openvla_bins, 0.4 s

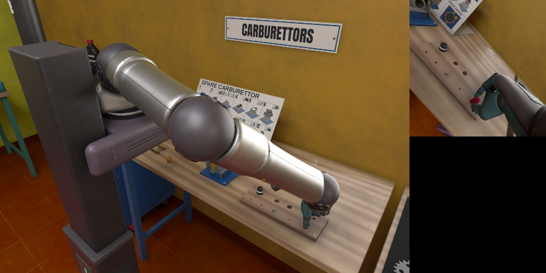R 297 245 816, 2 87 49, 43 -45 78, 4, tips 15 33 124, 16 58 125, 7 44 66, -10 40 59, -21 40 53. Base. Camera 657, -2 -87 -48

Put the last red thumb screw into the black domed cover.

123 104 121 128 128 128 0 128 128 128 128 128 128 128 129 126 127 129 127 128 128 127 128 128 128
